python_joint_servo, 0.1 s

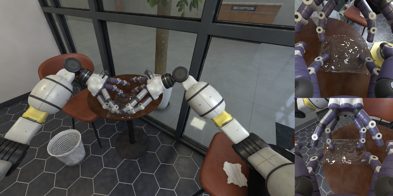R joints 54 18 -39 87 86 -70 50, 807 68 777, 10 87 -48, 99 -11 0, 202, tips 29 -153 213, 29 157 212, -29 101 234, -29 -101 234. L joints 59 23 -34 74 -89 93 -149, 823 117 744, -9 -75 -66, -99 12 0, 202, tips 29 142 222, 29 -146 219, -29 -75 235, -29 76 235. Torso joints 402. Camera 167 -5 1277, 78 -5 -63, -6 -100 0
right.servo_j([0.943, 0.306, -0.680, 1.515, 1.495, -1.218, 0.881])
right.gripper.move(0.202)
right.move_thumb(0.029, -0.153, 0.213)
right.move_index(0.029, 0.157, 0.212)
right.move_middle(-0.029, 0.101, 0.234)
right.move_ring(-0.029, -0.101, 0.234)
left.servo_j([1.035, 0.401, -0.602, 1.293, -1.550, 1.626, -2.603])
left.gripper.move(0.202)
left.move_thumb(0.029, 0.142, 0.222)
left.move_index(0.029, -0.146, 0.219)
left.move_middle(-0.029, -0.075, 0.235)
left.move_ring(-0.029, 0.076, 0.235)
torso.move(0.402)

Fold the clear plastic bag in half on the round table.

right.servo_j([0.918, 0.311, -0.672, 1.507, 1.502, -1.205, 0.848])
right.move_index(0.029, 0.156, 0.212)
left.servo_j([1.029, 0.401, -0.602, 1.296, -1.554, 1.618, -2.605])
left.move_index(0.029, -0.147, 0.219)
left.move_middle(-0.029, -0.077, 0.236)
left.move_ring(-0.029, 0.071, 0.237)
